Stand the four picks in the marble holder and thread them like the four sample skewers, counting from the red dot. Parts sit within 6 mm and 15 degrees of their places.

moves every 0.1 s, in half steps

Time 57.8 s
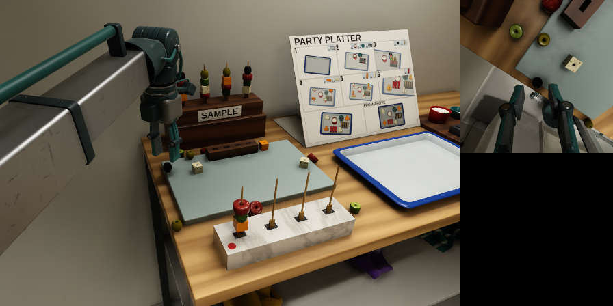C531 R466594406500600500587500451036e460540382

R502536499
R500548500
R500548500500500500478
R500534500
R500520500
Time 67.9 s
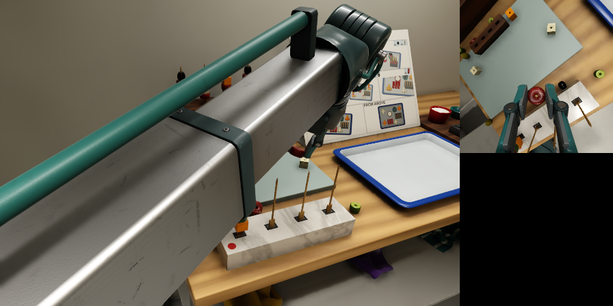C531 R532574379491590542595520478026e522527337

R455468419527464479500
R456470416526464478500
R456476416526466478500
R457484418524468478500
R460490427520474480500
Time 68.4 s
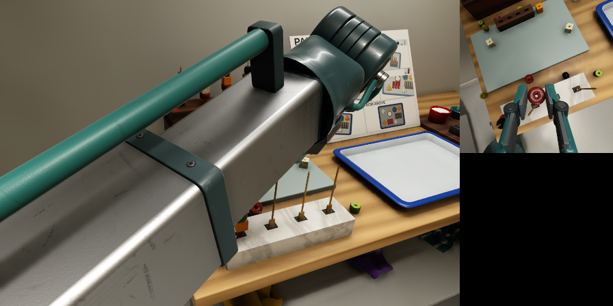C531 R523568363492583556600507504026e511527313

R472494448514482486500
hold
hold
hold
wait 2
R500504500
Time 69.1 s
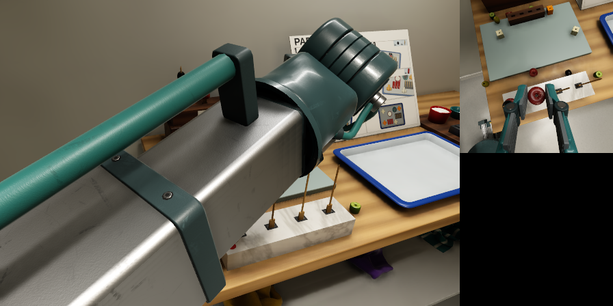C531 R520567356492580560599500512026e507528305

R500510500
R500514500
R502516499
R501514497
R499516498
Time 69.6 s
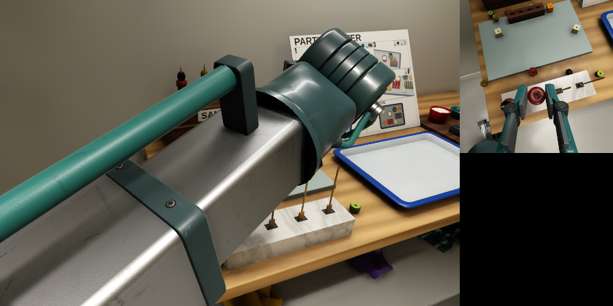C531 R520570356492580560599500512026e507530304

R500516500
R500514500
R500510500
hold
hold
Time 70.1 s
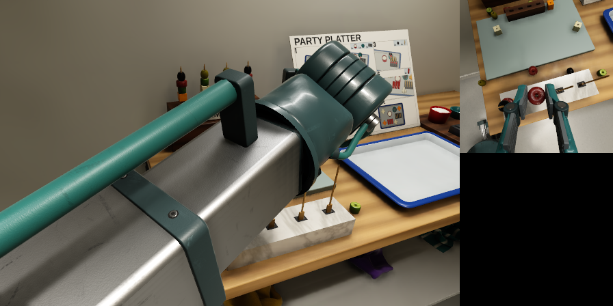C531 R520572356492580560599500512026e507532304

hold
R500526500
R500554500
R500582500
R500596500
